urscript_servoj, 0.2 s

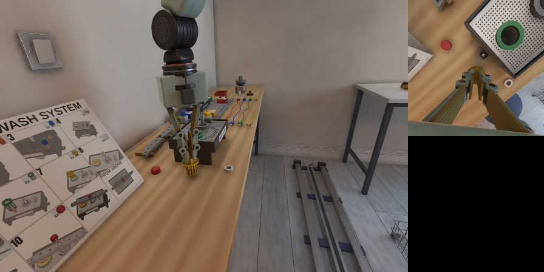R joints 17 31 118 0 31 35, 654 -192 877, 0 0 -100, -78 -62 0, 8. Torso joints 35. Base. Camera 426 307 1162, 31 -87 -39, -95 -30 -7
servoj([0.2962, 0.5422, 2.0622, -0.0064, 0.5373, 0.6085])
rq_move(243)
set_torso([0.035])
set_base([0.000, 0.000, 0.0000])

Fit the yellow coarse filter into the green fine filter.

servoj([0.3056, 0.5125, 2.0397, -0.0060, 0.5890, 0.4764])
rq_move(255)
